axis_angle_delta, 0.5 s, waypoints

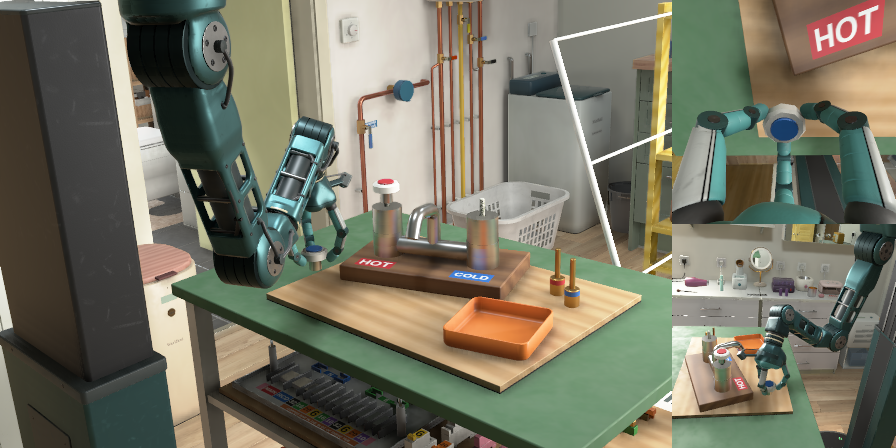R 436 191 79, 0 -1 -100, -50 -87 1, 44, tips 0 -30 152, 26 15 152, -26 15 152. Base. Camera -512 -925 631, 63 70 -32, 73 -68 -6

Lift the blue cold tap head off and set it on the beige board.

position: -0.7 0.8 -3.7; rotation: 0.30 -0.03 0.95 1.6; gripper: 2.9; thumb: 0.0 2.3 -1.0; index: -2.8 -1.7 -1.5; middle: 2.9 -1.7 -1.6
